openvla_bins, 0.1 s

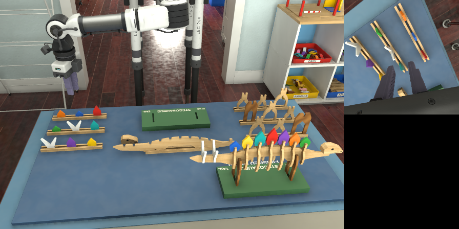R -349 -90 1067, 0 81 59, 22 -57 79, 26. Base. Camera 739, 1 -81 -59

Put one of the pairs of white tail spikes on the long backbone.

127 143 131 129 117 121 60 128 128 128
